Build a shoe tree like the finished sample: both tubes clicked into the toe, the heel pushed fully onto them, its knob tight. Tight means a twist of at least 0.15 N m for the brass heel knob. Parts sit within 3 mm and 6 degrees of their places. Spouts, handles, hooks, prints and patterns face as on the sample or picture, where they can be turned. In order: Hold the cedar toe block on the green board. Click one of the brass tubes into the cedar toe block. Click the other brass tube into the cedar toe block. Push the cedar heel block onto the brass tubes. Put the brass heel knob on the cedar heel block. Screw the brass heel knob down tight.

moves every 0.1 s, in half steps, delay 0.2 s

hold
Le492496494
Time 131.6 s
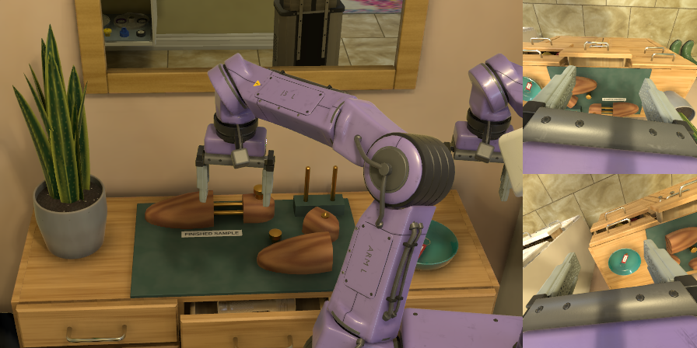C536 R597714532500600500400500508094e655662471 L495711521500600500400500509094e550651458

Le479488484
Le468484476
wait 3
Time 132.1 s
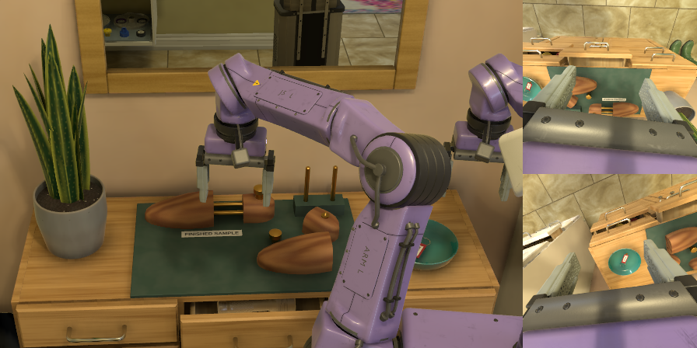C536 R597715532500600500400500508094e655662471 L495711521500600500400500509094e548650456

hold
hold
B503500505
B508500516
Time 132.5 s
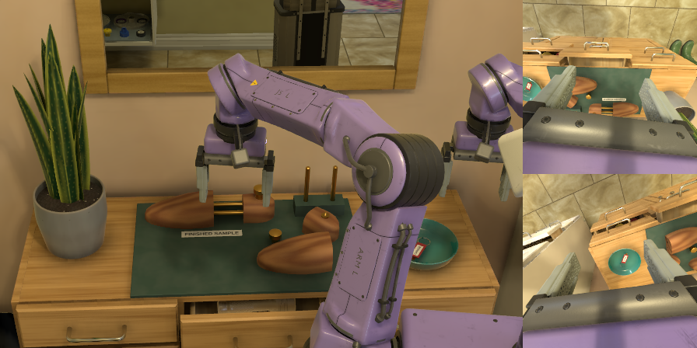C536 R597715532500600500400500508094e655663471 L495711521500600500400500509094e546649455

B516500531
R496502505 L496502502 B524501545
B531502557
B536502567
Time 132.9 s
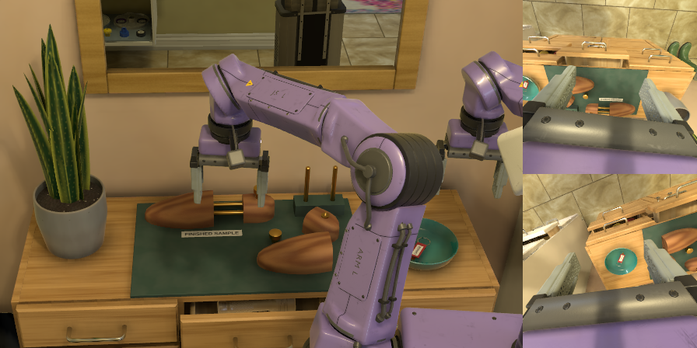C536 R593714534500600500400500505094e652663476 L491711519500600500400500505094e545649456

B540503573
R497500498 L497500498 B543503579
B545503583
B545503582
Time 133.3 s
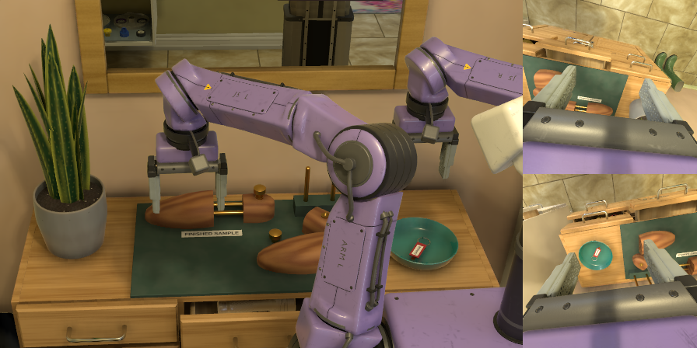C536 R571715547500600500401500487094e640663499 L473711514500600500401500487094e537649461

B544503581
B541503576
B537503568
L502498497 B531502558
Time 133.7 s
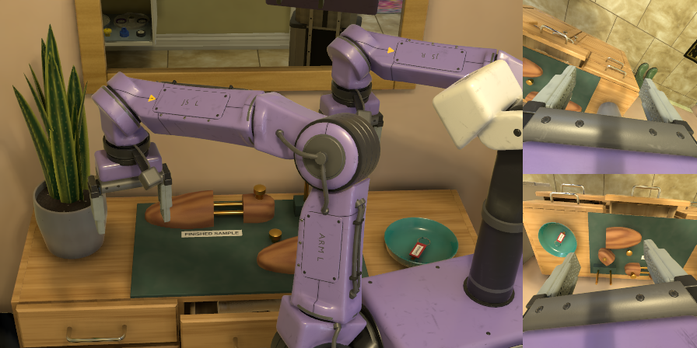C536 R539715556500600500406500465094e618663526 L452711503500600500406500465094e527649465

L504498498 B525502546
R504498498 B518501532
R506498499 L504498501 B511501519
L504498501
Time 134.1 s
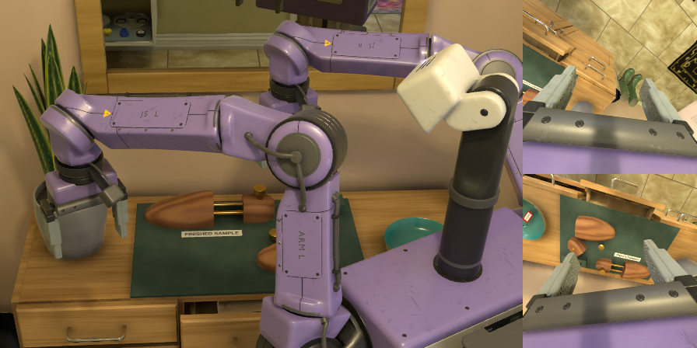C536 R515715559500600500414500450094e598663542 L438712491500600500413500450094e518649466

R507498500 L504498501
hold
R503498500
L499500502
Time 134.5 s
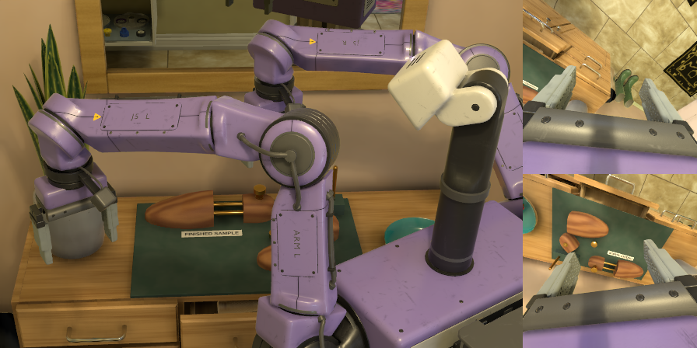C536 R511715559500600500415500447094e594663545 L436711489500600500415500447094e517649467

hold
hold
hold
hold
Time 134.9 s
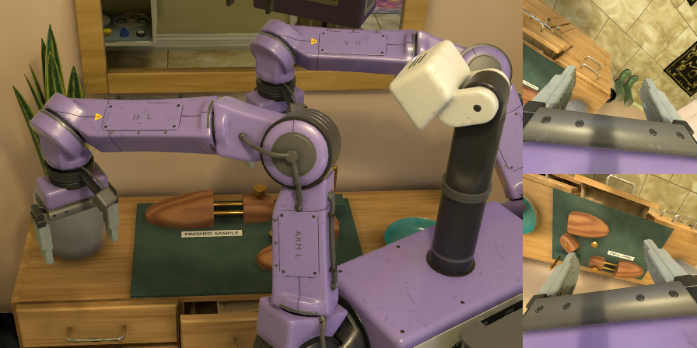C536 R511715559500600500415500447094e594663545 L436711489500600500415500447094e517649467

L500504503498502499500
L502514511494510498500
L505532524489522494500e481504508
L511552538482536491500e470506513
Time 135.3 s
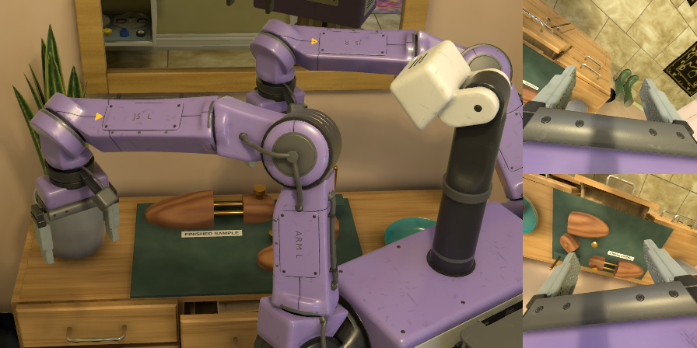C536 R511714559500600500415500447094e594663545 L436711489500600500415500447094e517649467

L519574555477552487500e457510517
L525590569473566482500e446516524
L535604582473580479500e438522528
L546612595475592476500e430528529
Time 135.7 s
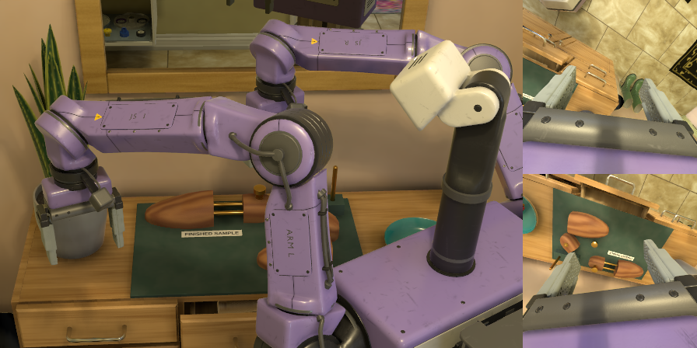C536 R511714559500600500415500447094e594662545 L437718494504600491408500462094e513650469

L558616605481600475500e425534529
L570612616489606474500e423538529
L579604623498608473500e422544526
L589590628506610472500e422548523
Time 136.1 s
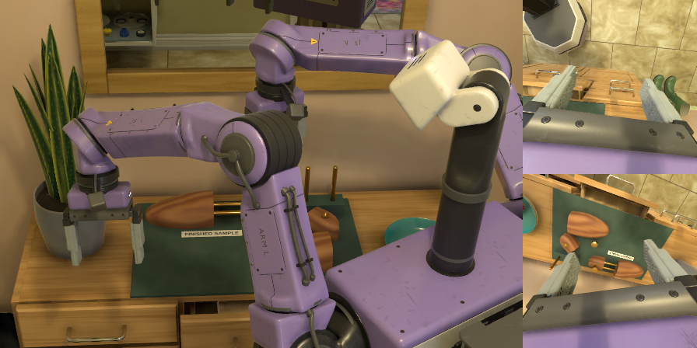C536 R511715559500600500415500447094e594663545 L444736508507596474401510509094e502654474

L593574632515606474500e423550519
L596554631524598475500e426550514
L591532628530590477500e432550511
L582514620536578480500e438548505
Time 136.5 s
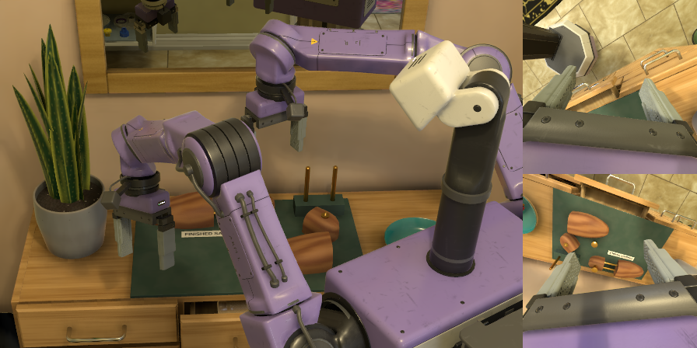C536 R511715559500600500415500447094e594663545 L457752528504595470426524563094e489662478

L569496611536566482500e445546503
L556486595537554485500e451540498
L542478580531544489500e460536497
L528478562526532492500e468528496
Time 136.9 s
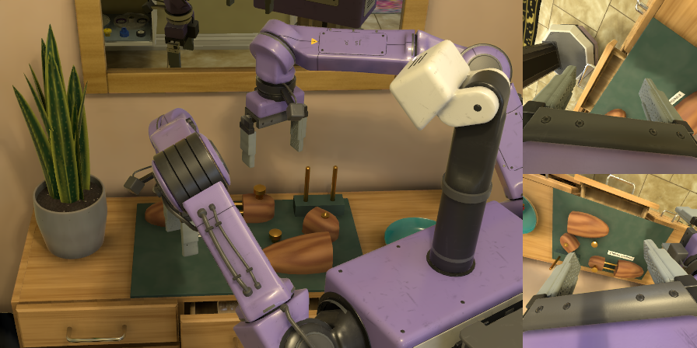C536 R511715559500600500415500447094e594663545 L471756548505599484466517593094e479670480

L518480542519522495500e478520496
L509488524512512497500
hold
L502498504
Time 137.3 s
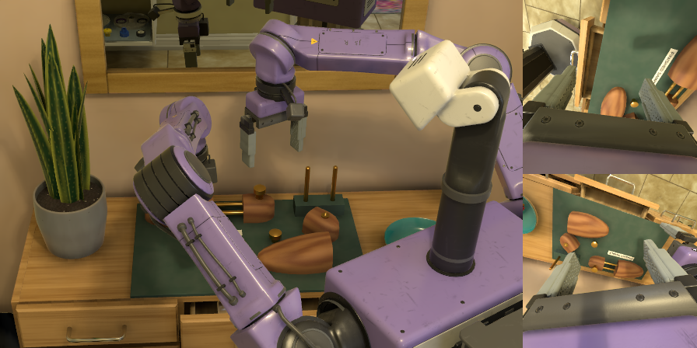C536 R511714559500600500415500447094e594662545 L476752560508600498487503599094e473675480

hold
hold
hold
R522500501 L514512505499502502500
R546500502 L532526511498504503500
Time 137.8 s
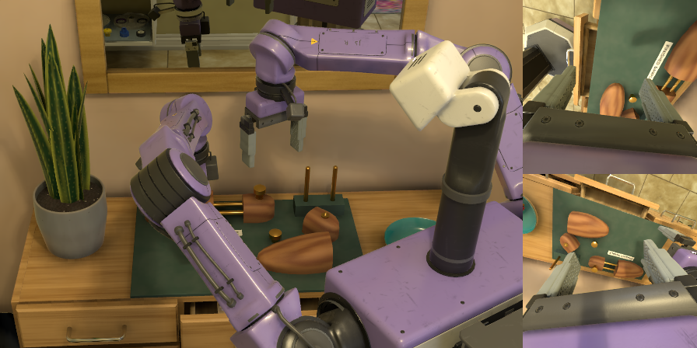C536 R511715559500600500415500447094e594663545 L477751561509600501490500599094e473675479

R589500505 L559546522494508505500
R622498508 L584562532492510507500
R646498510 L605572540492510507500
R648500510 L618578543495508506500
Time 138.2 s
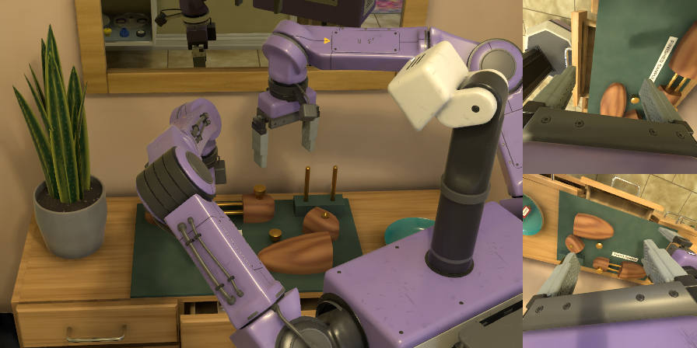C536 R519715559500600500415500447094e600661546 L482756563507600499493502600094e475676482

R625500507e622506518 L625576540500504503500
R593500503 L628572540504500501500
R554500501 L626564539508496496500
L620558537508492493500
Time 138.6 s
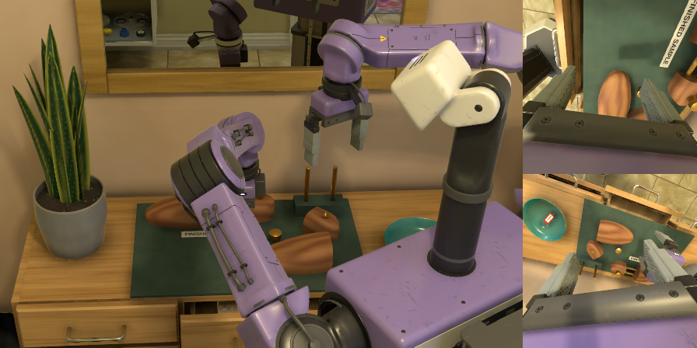C536 R541715561499600500415499447094e623659550 L501768570504600495497505600094e485681494

L600544531507488490500e540532533
L575532524506488492500e529526522
L543518513
L521508506
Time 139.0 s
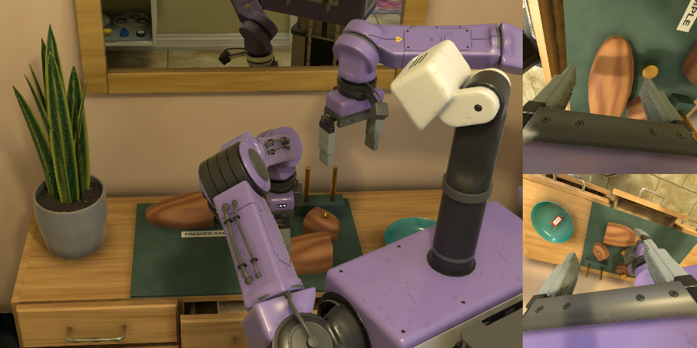C536 R546715561500600500415500447094e630660551 L519777576507600499492501600094e494687502

hold
hold
hold
L502514501
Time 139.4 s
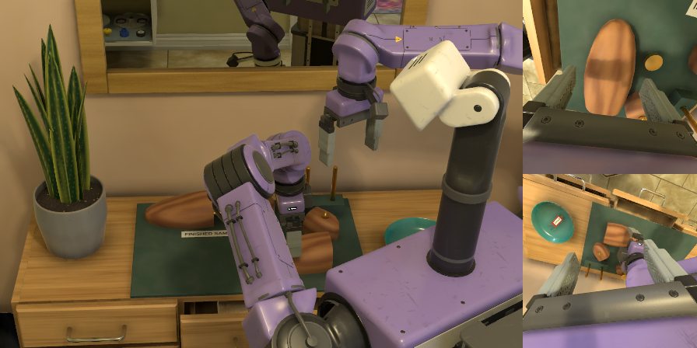C536 R546715561500600500415500447094e629660551 L523779577508600501490500599094e496689504

L503530502
L503552502
L505564504
L506564502
L504552501
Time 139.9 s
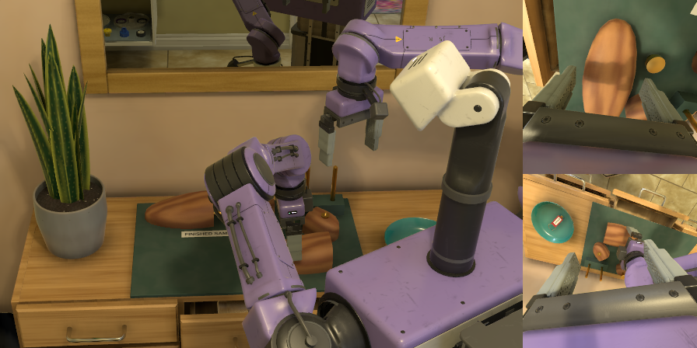C536 R546715561500600500415500447094e629660551 L524783577508600501490500599094e497691505

L503534500
L501518498
hold
L500502500
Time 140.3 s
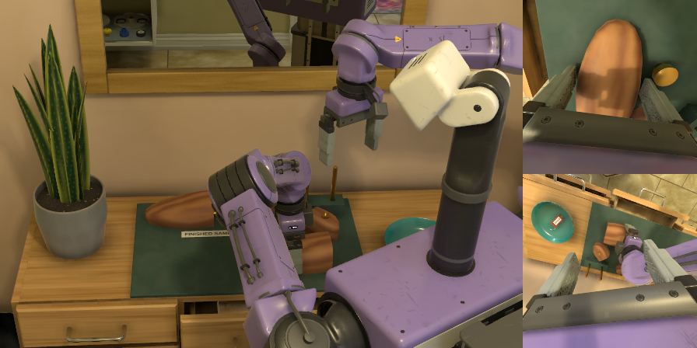C536 R546715561500600500415500447094e629660551 L524792577509600500490500599094e498696507

hold
L500500500500500500460
L500500500501500498460
L500500500501500498490
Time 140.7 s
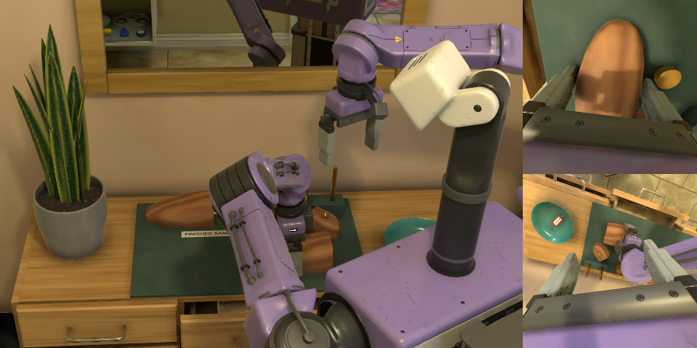C536 R546715561500600500415500447094e629660551 L524793577508600501490500599093e498697507

L500500500500500500490
L500500500500500500490
hold
hold
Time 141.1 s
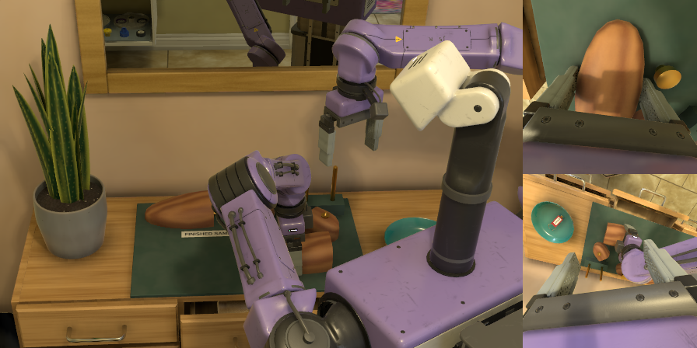C536 R546715561500600500415500447094e629660551 L524793578509600501490500599088e498697507

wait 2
L500492500
R499502502500502500495 L498480499
R496512512504516501500 L494458498
R493528525512534501488 L479442494
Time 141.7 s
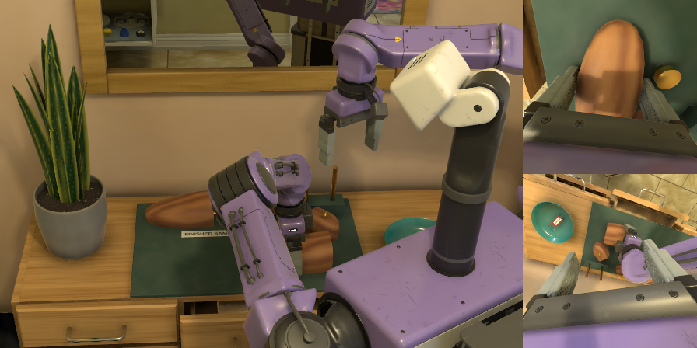C536 R546715561500600500415500447094e629660551 L524793578509600501490500599088e498697507

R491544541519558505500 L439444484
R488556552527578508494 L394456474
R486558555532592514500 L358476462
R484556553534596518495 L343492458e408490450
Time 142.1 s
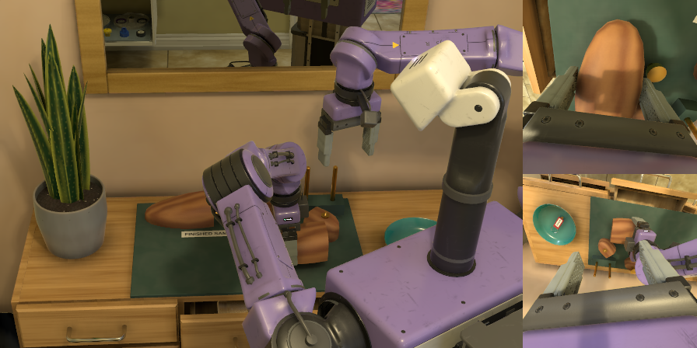C536 R545719566499600506406502465076e629660551 L520784576509600501490500599088e496692505

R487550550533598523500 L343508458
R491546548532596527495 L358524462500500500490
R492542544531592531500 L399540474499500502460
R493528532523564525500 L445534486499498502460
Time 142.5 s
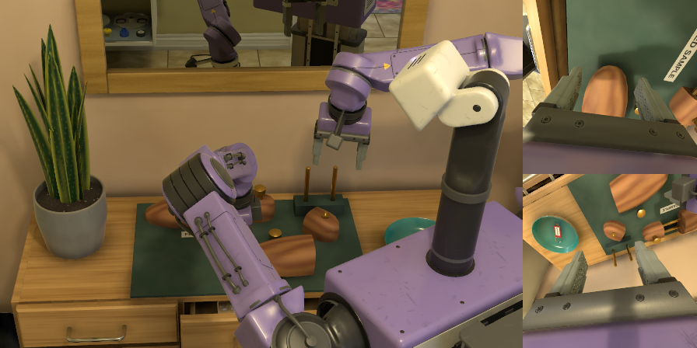C536 R543728574498597525402494517066e626660551 L495783570509600501490500599073e482689497

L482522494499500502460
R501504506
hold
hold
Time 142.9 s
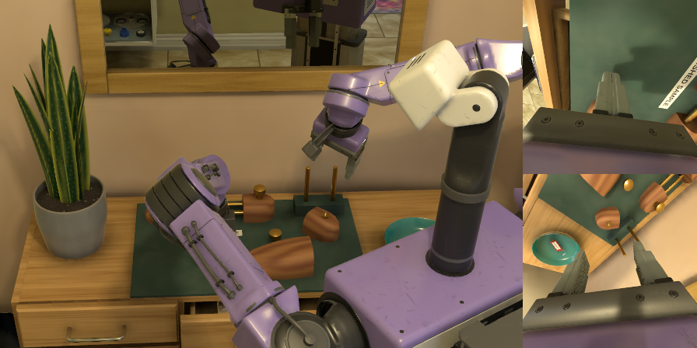C536 R541733579497593537415478548066e624659550 L485788567509600501490500599000e476692494

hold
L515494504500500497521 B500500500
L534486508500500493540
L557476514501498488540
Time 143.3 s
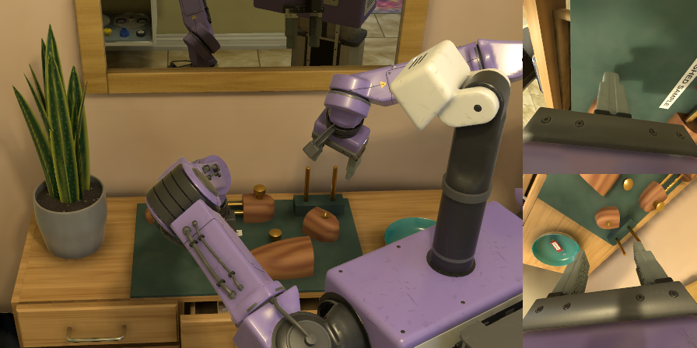C536 R542733579497593538415478548066e624659550 L485788567509600501490500599000e476692494

L573470516502498484540
L582466517503498480540
L582466517501498478518
L577470518502498481500
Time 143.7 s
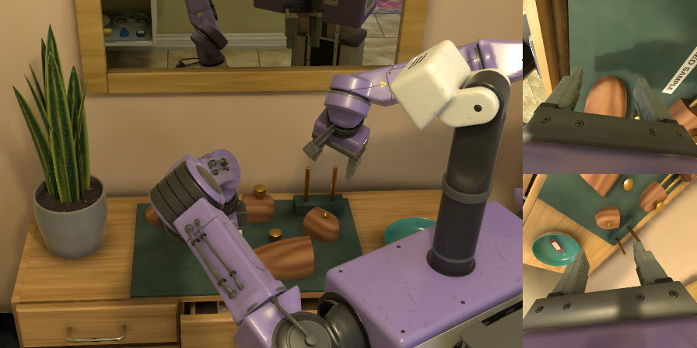C536 R542733579497593538415478548066e624659550 L494785569515599502489500599086e477691494

L565474514501498486500
L543484510
L524490505501500496500
hold
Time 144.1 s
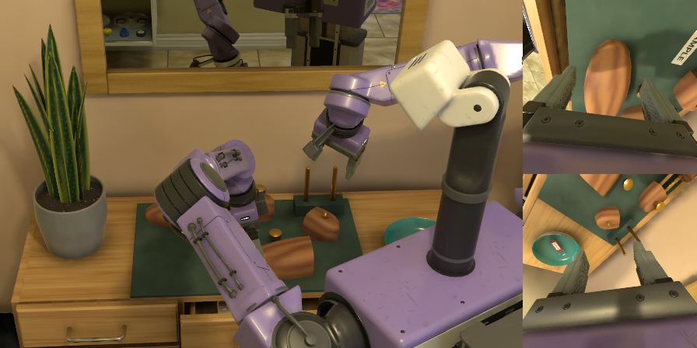C536 R542733579497593538415478548066e624659550 L506780572524597503488500599094e479691496

hold
hold
hold
L503514500
